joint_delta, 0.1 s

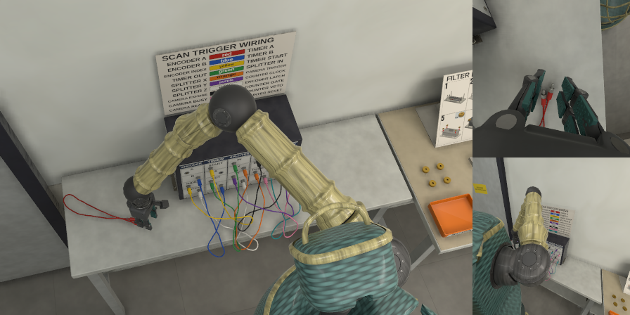R joints 116 -6 29 95 -48 -33 30, 704 77 59, 0 0 -100, -52 85 0, 34. Torso joints 788. Base. Camera 11 340 1729, 36 -34 -87, -65 -76 3

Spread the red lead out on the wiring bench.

R490500501495489500477491 B500500500
